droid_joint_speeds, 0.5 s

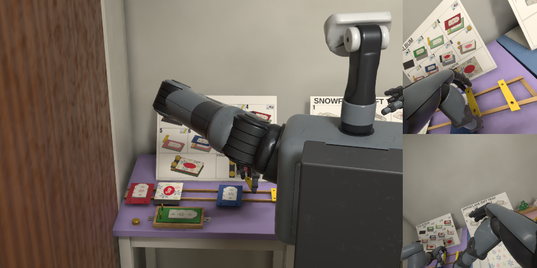R joints 18 45 8 127 -111 69 -113, 490 -93 1213, 12 86 -50, 99 -15 -1, 96, tips 17 -13 122, 29 106 123, 6 107 125, -18 107 121. L joints 72 70 -94 94 -133 51 -91, 593 292 865, 2 0 -100, -90 -44 -1, 75, tips 17 -2 123, 28 -93 125, 6 -93 125, -14 -42 57. Torso joints 701. Base. Camera -1015 39 1787, 88 23 -42, 25 -97 -1

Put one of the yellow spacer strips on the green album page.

[0.00, 0.00, 0.00, 0.00, 0.00, 0.00, 0.00, 0.00, 0.000, 0.000, 0.000, 0.000, 0.000, 0.000, 0.000, 0.000, 0.000, 0.000, 0.000, 0.000, -0.04, 0.03, 0.05, 0.04, 0.04, 0.42, 0.48, 0.37, 0.000, 0.000, 0.000, 0.000, 0.000, 0.000, 0.000, 0.000, 0.000, 0.000, 0.000, 0.000, 0.000, 0.000, 0.000, 0.000]
